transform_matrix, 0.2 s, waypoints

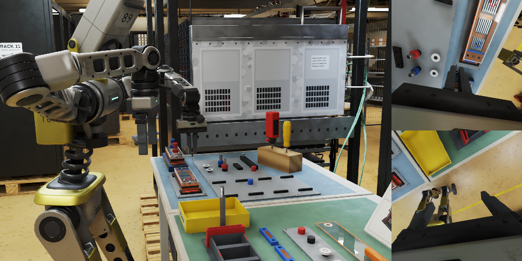R 272 -297 231, 0 0 -100, 0 -100 0, 110. L 342 222 94, 1 0 -100, -97 -25 -1, 8. Base. Camera 450 -1207 424, -6 98 -17, 100 6 -2
right matrix: 1.000 -0.002 0.000 0.272 -0.002 -1.000 0.000 -0.297 0.000 0.000 -1.000 0.231; gripper: 0.110
left matrix: 0.249 -0.968 0.009 0.342 -0.968 -0.250 0.000 0.222 0.003 -0.009 -1.000 0.094; gripper: 0.008
base: 0.000 0.000 0.000

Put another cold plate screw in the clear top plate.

right matrix: 1.000 -0.002 0.001 0.273 -0.002 -1.000 0.000 -0.297 0.001 0.000 -1.000 0.230
left matrix: 0.249 -0.968 0.002 0.305 -0.968 -0.249 -0.004 0.194 0.005 -0.001 -1.000 0.094; gripper: 0.000
